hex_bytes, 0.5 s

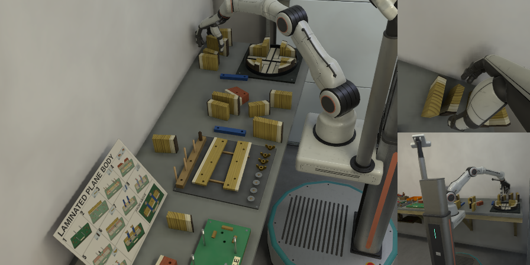R -49 1204 1958, 1 100 0, -80 0 60, 105, tips 21 3 176, 34 130 178, 9 130 178, -14 57 94, -30 55 85. Base. Camera 2164, -6 68 73, 100 9 0

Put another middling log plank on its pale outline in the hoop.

7F87FC97080281D7FF3A4800800800800800800800800800800800800800800800800800800
